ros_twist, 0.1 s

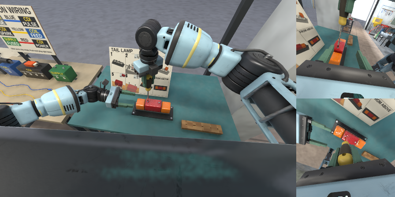R 448 27 250, 1 1 -100, 60 -80 0, 32. L 420 113 147, 0 -99 -16, -100 0 -1, 70. Base. Head 4 52. Camera 83 5 597, 62 4 -79, 6 -100 0

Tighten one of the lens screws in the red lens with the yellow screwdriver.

right_twist: {linear: {x: 0.003, y: 0.004, z: 0.000}, angular: {x: -0.01, y: 0.04, z: -2.26}}
right_gripper: {position: 0.023}
left_twist: {linear: {x: 0.000, y: 0.000, z: 0.000}, angular: {x: 0.00, y: 0.00, z: 0.00}}
left_gripper: {position: 0.070}
cmd_vel: {linear: {x: 0.000, y: 0.000}, angular: {z: 0.00}}
head: {pan: 0.00, tilt: 0.00}
